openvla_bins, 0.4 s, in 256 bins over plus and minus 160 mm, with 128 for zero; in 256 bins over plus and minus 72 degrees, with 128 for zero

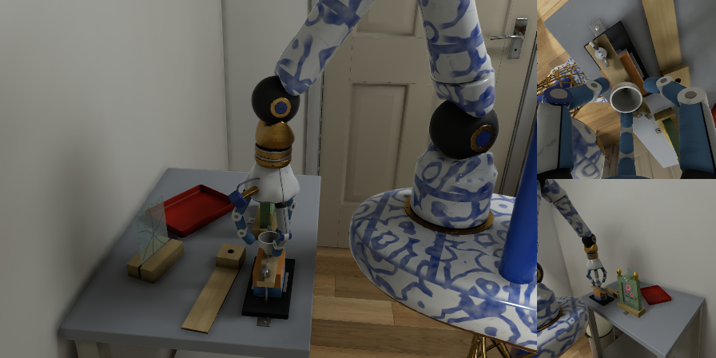R 1 104 887, -4 89 45, -39 -43 81, 49, tips 0 -32 147, 28 16 147, -28 16 146. Base. Camera 608, 0 -89 -46

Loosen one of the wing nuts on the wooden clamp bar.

128 114 120 128 130 129 65 128 135 128 122 124 128 134 124 128 128 128 128
